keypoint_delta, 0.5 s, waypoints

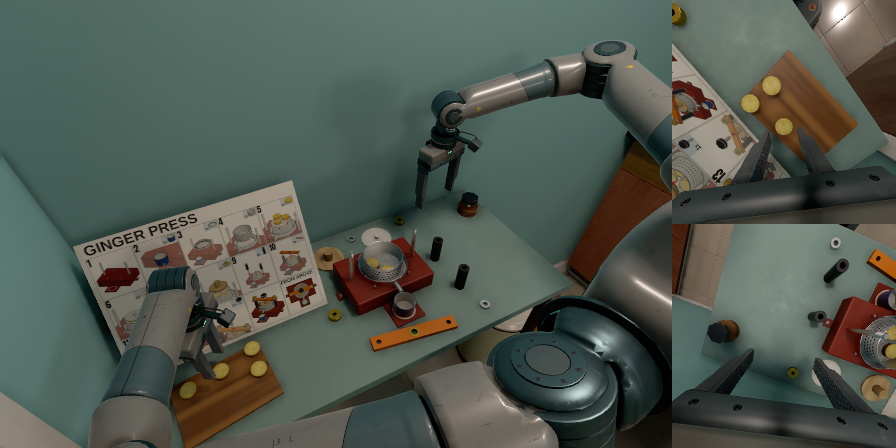R 250 695 855, 0 100 0, -80 0 -60, 109. L -302 779 410, 0 100 0, -9 0 -100, 49. Base. Camera 841, -3 68 73, 100 4 0

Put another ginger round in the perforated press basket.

R500500500500500500500500500 L502536500498501499498501499 B500500500
